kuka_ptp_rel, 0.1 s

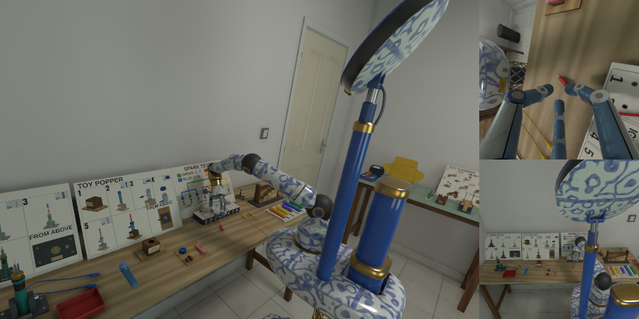R joints -19 66 -34 62 42 103 9, 510 103 69, -61 28 -75, 68 -30 -67, 22, tips 0 -19 147, 16 10 147, -16 10 147. Torso joints 518. Base. Camera -259 932 711, 61 -74 -29, -74 -66 13

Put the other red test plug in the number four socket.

PTP_REL {A1 -0.10, A2 0.04, A3 0.06, A4 0.23, A5 0.03, A6 -0.25, A7 -0.04}
